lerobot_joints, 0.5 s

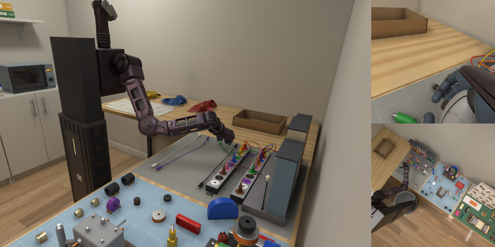R joints -15 33 62 85 61 -69 3, 299 -575 33, 40 35 -85, 66 -75 0, 8, tips 15 24 90, 15 54 92, 5 36 62, -8 34 55, -18 33 50. Torso joints 663. Base. Camera -612 -1045 490, 74 58 -35, 63 -78 3
{"j1.pos": -15.0, "j2.pos": 32.9, "j3.pos": 61.7, "j4.pos": 84.9, "j5.pos": 60.7, "j6.pos": -69.2, "j7.pos": 3.4, "grip.pos": 10, "thumb_x.pos": 14.9, "thumb_y.pos": 24.5, "thumb_z.pos": 89.9, "index_x.pos": 14.9, "index_y.pos": 54.4, "index_z.pos": 91.9, "middle_x.pos": 5.4, "middle_y.pos": 36.4, "middle_z.pos": 62.2, "ring_x.pos": -8.3, "ring_y.pos": 33.5, "ring_z.pos": 55.1, "little_x.pos": -18.3, "little_y.pos": 33.3, "little_z.pos": 50.0, "t1.pos": 662.8, "forward.pos": 0.0, "left.pos": 0.0, "turn_left.pos": 0.0}

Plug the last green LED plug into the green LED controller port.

{"j1.pos": -14.4, "j2.pos": 30.1, "j3.pos": 59.5, "j4.pos": 87.2, "j5.pos": 58.8, "j6.pos": -67.5, "j7.pos": 4.3, "grip.pos": 11, "thumb_x.pos": 15.0, "thumb_y.pos": 24.3, "thumb_z.pos": 90.0, "index_x.pos": 14.6, "index_y.pos": 53.8, "index_z.pos": 91.6, "middle_x.pos": 5.4, "middle_y.pos": 36.6, "middle_z.pos": 62.1, "ring_x.pos": -8.3, "ring_y.pos": 33.6, "ring_z.pos": 54.6, "little_x.pos": -18.0, "little_y.pos": 33.3, "little_z.pos": 49.7, "t1.pos": 662.8, "forward.pos": -0.1, "left.pos": 0.0, "turn_left.pos": 0.0}
